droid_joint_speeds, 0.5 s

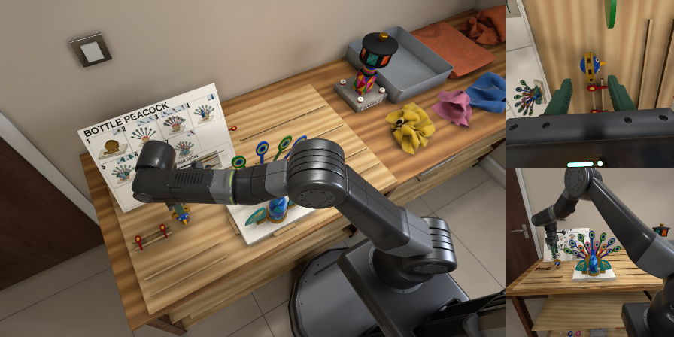R joints -55 56 45 0 79 145, 503 513 136, 0 0 -100, -100 1 0, 50. Torso joints 377. Base. Camera 62 513 944, 46 -27 -85, -48 -88 2

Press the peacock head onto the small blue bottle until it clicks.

[0.00, 0.09, 0.11, 0.01, -0.22, -0.02, 0.73, 0.000, 0.000, 0.000, 0.000]
